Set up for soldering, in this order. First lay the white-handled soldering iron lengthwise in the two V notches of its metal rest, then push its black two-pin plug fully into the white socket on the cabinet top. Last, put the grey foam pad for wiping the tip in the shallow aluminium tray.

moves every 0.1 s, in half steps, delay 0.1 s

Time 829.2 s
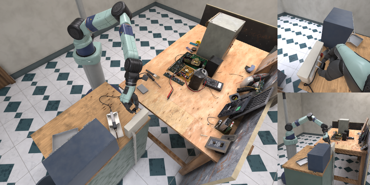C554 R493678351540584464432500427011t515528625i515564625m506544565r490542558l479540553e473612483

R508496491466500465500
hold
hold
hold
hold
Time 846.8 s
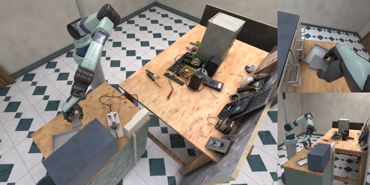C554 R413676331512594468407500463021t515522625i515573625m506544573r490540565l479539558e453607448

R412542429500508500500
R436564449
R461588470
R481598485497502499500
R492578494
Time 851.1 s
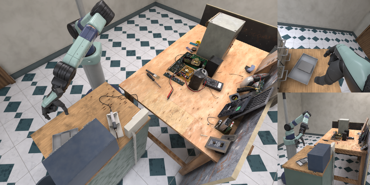C554 R397668337511594467405500468048t515504625i515589626m506543574r490540566l479539559e450599452

hold
hold
hold
hold
hold
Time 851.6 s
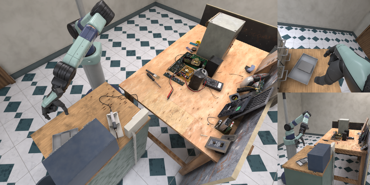C554 R397668337511594467405500468048t515504625i515589626m506543574r490540566l479539559e450599452

done
